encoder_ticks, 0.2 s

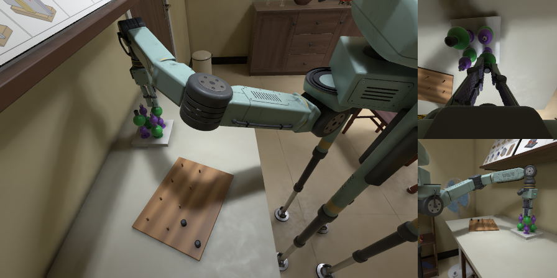R joints -41 110 86 81 71 96 128, 790 -22 153, 1 0 -100, 17 -98 0, 13. Torso joints 600. Base. Camera 392 511 583, 22 -65 -72, -96 -28 -4
1583,3301,3026,2973,2852,3146,3500,13,600,0,0,2048

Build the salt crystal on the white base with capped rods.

1587,3303,3026,2969,2850,3152,3501,7,599,0,0,2048
